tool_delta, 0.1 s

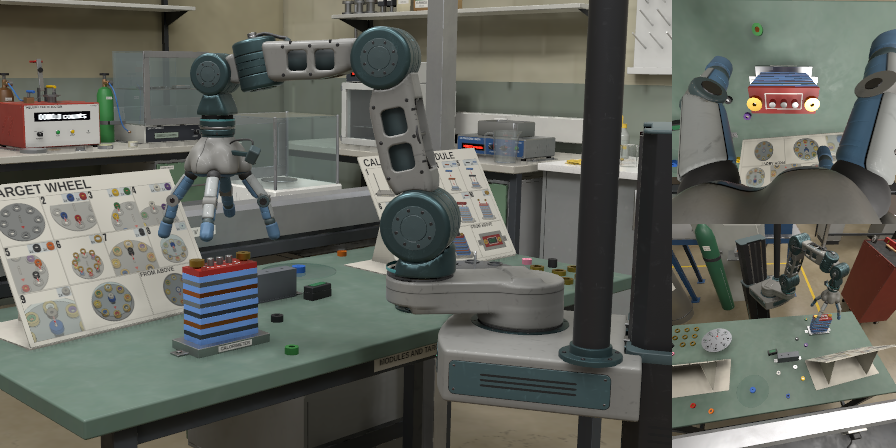R -196 280 1615, 0 100 0, -100 0 4, 160, tips 0 -93 157, 121 0 140, 0 93 158, -122 0 140. Base. Camera 1342, 0 16 99, 100 -1 0

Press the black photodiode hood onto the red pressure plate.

R495498499500500502491t500512500i502500498m500488500r498500498 B500500500
